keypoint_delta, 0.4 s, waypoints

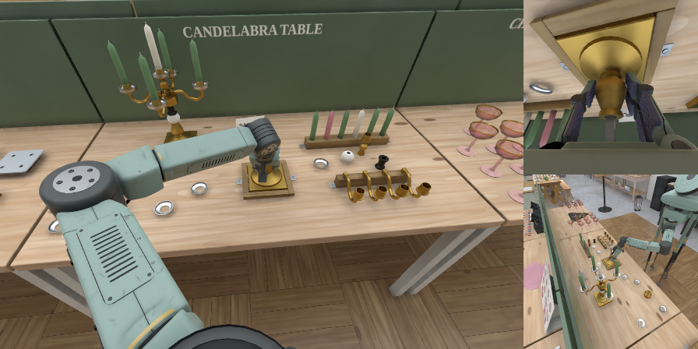R 16 546 598, 5 85 52, -99 0 11, 47. Base. Camera 1350, 0 70 71, 100 0 0

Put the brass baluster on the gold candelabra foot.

R500499500525500497475500502
